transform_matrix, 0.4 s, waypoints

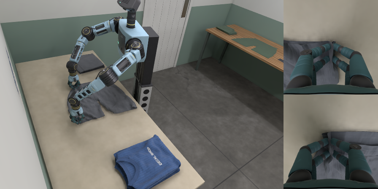R 491 -106 15, 0 0 -100, -98 -21 0, 0, tips 19 -10 128, 19 6 127, -19 8 128, -19 -8 127. L 502 297 15, 0 0 -100, 97 23 0, 1, tips 19 10 128, 19 -6 127, -19 -8 128, -19 8 128. Base. Camera 504 1350 1148, -32 -70 -64, -94 33 12
right matrix: 0.206 -0.979 0.002 0.491 -0.979 -0.206 -0.001 -0.106 0.002 -0.001 -1.000 0.015; gripper: 0.000; thumb: 0.019 -0.010 0.128; index: 0.019 0.006 0.127; middle: -0.019 0.008 0.128; ring: -0.019 -0.008 0.127
left matrix: -0.230 0.973 -0.004 0.502 0.973 0.230 -0.002 0.297 -0.001 -0.004 -1.000 0.015; gripper: 0.001; thumb: 0.019 0.010 0.128; index: 0.019 -0.006 0.127; middle: -0.019 -0.008 0.128; ring: -0.019 0.008 0.128
base: 0.000 0.000 0.000

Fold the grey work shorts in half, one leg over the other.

right matrix: 0.207 -0.978 0.000 0.490 -0.978 -0.207 -0.002 -0.107 0.002 0.001 -1.000 0.033; thumb: 0.019 0.014 0.113; index: 0.019 -0.027 0.100; middle: -0.019 -0.027 0.100; ring: -0.019 0.027 0.100
left matrix: -0.229 0.974 -0.006 0.502 0.974 0.228 -0.001 0.298 0.000 -0.006 -1.000 0.038; gripper: 0.000; thumb: 0.019 -0.016 0.112; index: 0.019 0.027 0.100; middle: -0.019 0.028 0.099; ring: -0.019 -0.028 0.099
